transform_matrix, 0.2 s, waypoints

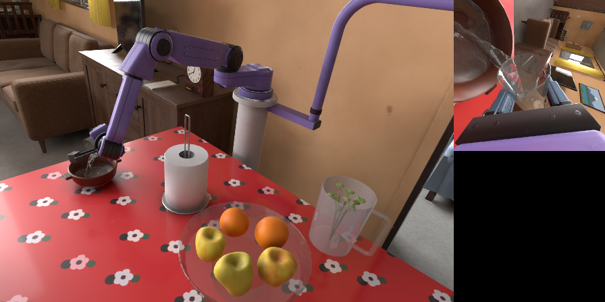R 492 -176 113, -29 -89 -36, 30 -44 85, 60. Camera 792 610 560, -64 -58 -51, -71 70 9
matrix: 0.908 0.301 -0.292 0.492 -0.140 -0.439 -0.887 -0.176 -0.395 0.847 -0.357 0.113; gripper: 0.060

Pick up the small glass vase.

matrix: 0.839 0.426 -0.338 0.501 -0.160 -0.401 -0.902 -0.174 -0.519 0.811 -0.268 0.121; gripper: 0.044
